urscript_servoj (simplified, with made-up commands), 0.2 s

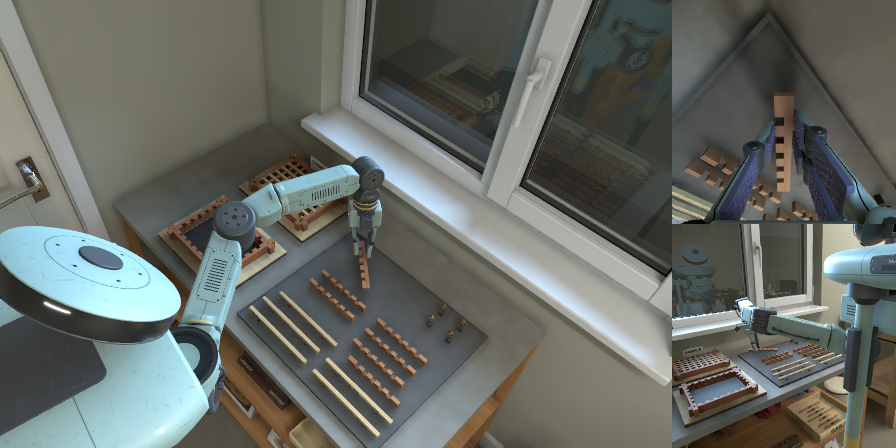R joints -52 102 97 63 66 93 -68, 809 185 50, -10 -16 -98, 85 -53 0, 19. Torso joints 619. Base. Camera 141 -542 1250, 41 52 -75, 81 -58 4
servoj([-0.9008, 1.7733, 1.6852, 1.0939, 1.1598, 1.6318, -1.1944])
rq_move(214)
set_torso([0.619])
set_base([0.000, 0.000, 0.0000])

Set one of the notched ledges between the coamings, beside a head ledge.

servoj([-0.9006, 1.8255, 1.6601, 1.0926, 1.1516, 1.6553, -1.1943])
rq_move(255)
